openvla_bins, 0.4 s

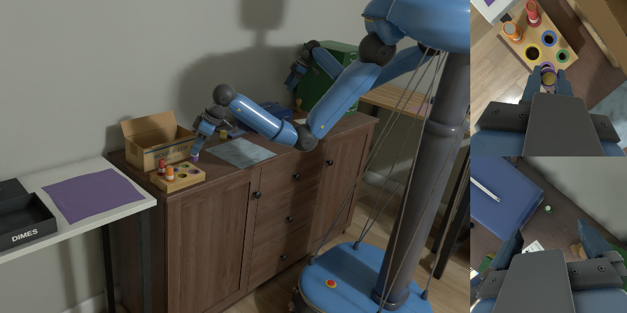R 277 -367 2049, -49 78 38, -1 -44 90, 94. L -138 -25 1374, -46 78 44, 13 -43 89, 26. Base. Camera 1511, 7 -90 -44

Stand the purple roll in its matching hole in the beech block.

128 128 128 128 128 128 255 126 157 144 128 128 128 0 128 128 128
